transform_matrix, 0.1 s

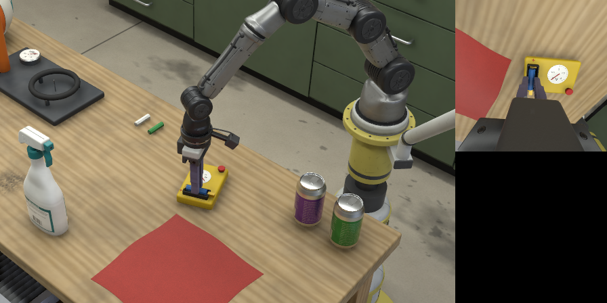R 456 149 54, 0 0 -100, -39 -92 0, 12. Camera 517 1389 1235, -8 -75 -65, -100 8 2
matrix: 0.920 -0.392 -0.001 0.456 -0.392 -0.920 0.001 0.149 -0.001 0.000 -1.000 0.054; gripper: 0.012

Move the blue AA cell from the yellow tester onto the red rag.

matrix: 0.920 -0.392 -0.002 0.456 -0.392 -0.920 0.002 0.148 -0.003 -0.001 -1.000 0.065; gripper: 0.000
